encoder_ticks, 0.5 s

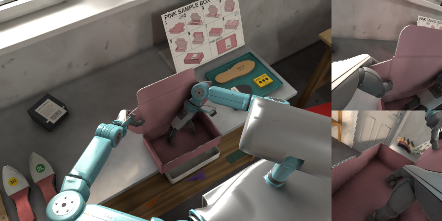R joints 59 17 -61 63 91 -70 -53, 486 -41 797, -24 6 -97, 7 100 4, 90, tips 17 -10 123, 21 101 126, 5 90 124. L joints 84 46 -93 95 82 -30 72, 563 96 934, -14 -75 -64, -97 -3 25, 5, tips 17 -45 119, 21 -64 124, 5 -65 124. Torso joints 294. Base. Camera -29 344 1931, 49 -29 -82, -51 -86 0
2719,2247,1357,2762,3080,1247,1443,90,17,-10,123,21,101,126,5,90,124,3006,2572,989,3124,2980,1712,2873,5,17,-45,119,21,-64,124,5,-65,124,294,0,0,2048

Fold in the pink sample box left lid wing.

2715,2240,1355,2744,3079,1250,1432,75,15,-3,125,21,100,126,4,96,125,3002,2557,988,3112,2997,1709,2855,0,18,-61,112,21,-44,118,4,-52,121,293,0,0,2048
